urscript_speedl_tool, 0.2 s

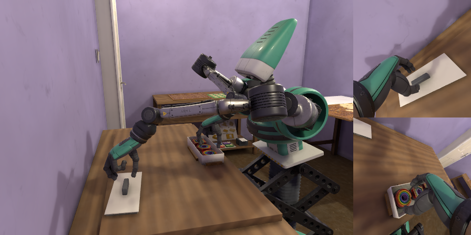R 129 363 978, 0 100 2, -83 -1 56, 64, tips 15 7 124, 24 86 125, 6 86 125, -10 41 63, -22 40 58. L -181 370 729, 0 100 1, 99 -1 10, 44, tips 15 -18 124, 24 -76 126, 6 -77 125, -10 -40 66, -22 -40 60. Base. Camera 1282, -1 24 97, 100 3 0

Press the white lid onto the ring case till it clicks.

speedl(in_tool([0.000, 0.000, 0.000, 0.00, 0.00, 0.00]), a=5) # right
rq_move(84) # right
set_thumb([0.000, 0.000, 0.000]) # right
set_index([0.000, 0.000, 0.000]) # right
set_middle([0.000, 0.000, 0.000]) # right
set_ring([0.000, 0.000, 0.008]) # right
set_little([0.000, 0.000, 0.000]) # right
speedl(in_tool([0.002, 0.002, 0.038, 0.00, -0.06, 0.00]), a=5) # left
rq_move(174) # left
set_thumb([-0.001, -0.039, -0.001]) # left
set_index([0.000, 0.045, 0.000]) # left
set_middle([0.000, 0.040, 0.000]) # left
set_ring([0.000, 0.000, 0.000]) # left
set_little([0.000, 0.000, 0.000]) # left
set_base([0.000, 0.000, 0.00])
